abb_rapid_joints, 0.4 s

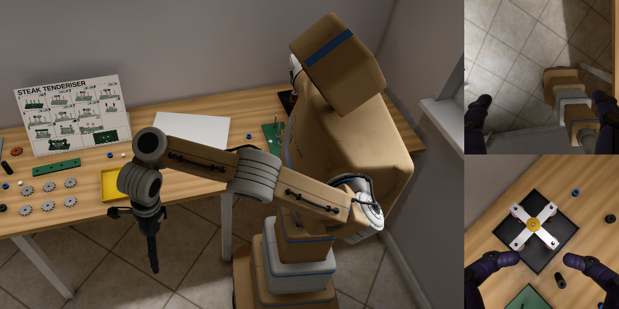R joints -27 6 84 120 33 -109 110, -119 -638 220, -24 -31 -92, -77 64 -1, 50, tips 0 -34 131, 0 33 132. L joints 129 1 -147 48 -84 65 -151, 481 256 489, 0 0 -100, 0 -100 0, 126, tips 0 75 146, 0 -74 147. Torso joints 659. Base. Camera 347 701 1336, -6 -63 -77, -100 8 1
T_ROB_R: MoveAbsJ [-27.0,5.7,84.4,120.2,33.4,-109.5,109.6], vmax, fine, tool0;
T_ROB_R: g_MoveTo 49.7;
T_ROB_R: Set_thumb [0.0,-33.5,131.3];
T_ROB_R: Set_index [0.0,32.8,131.7];
T_ROB_L: MoveAbsJ [129.4,0.7,-147.0,47.6,-83.7,64.5,-151.2], vmax, fine, tool0;
T_ROB_L: g_MoveTo 126.1;
T_ROB_L: Set_thumb [0.0,74.5,146.0];
T_ROB_L: Set_index [0.0,-74.1,146.5];
Set_torso [659.5];
Set_base [0.0,0.0,0.0];

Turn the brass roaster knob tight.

Stop;
